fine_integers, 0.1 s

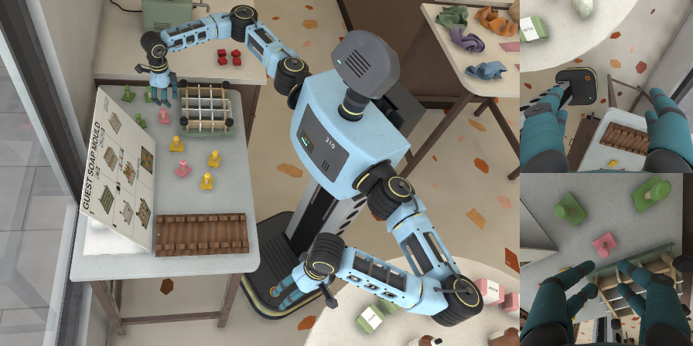R 364 -507 971, -11 11 -99, -73 -68 0, 29, tips 18 -23 131, 19 23 131, -19 23 131, -19 -23 131. L 345 296 1050, 0 0 -100, 100 -5 0, 112, tips 19 66 131, 19 -66 131, -19 -66 131, -19 66 131. Base. Camera 746 455 2031, -40 -42 -81, -85 50 16
36420,-50653,97080,-28210,12199,2185,2915,1845,-2278,13094,1857,2256,13089,-1857,2302,13115,-1857,-2299,13096,34549,29586,104963,22798,21600,54,11170,1857,6611,13104,1857,-6610,13103,-1857,-6610,13103,-1857,6615,13101,0,0,0

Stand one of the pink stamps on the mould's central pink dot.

37308,-50988,95390,-28290,12118,1930,2909,1844,-2308,13074,1857,2245,13096,-1857,2291,13119,-1857,-2309,13105,34528,29577,104972,22793,21598,28,11170,1857,6611,13104,1857,-6611,13103,-1857,-6610,13103,-1857,6615,13101,12,6,6
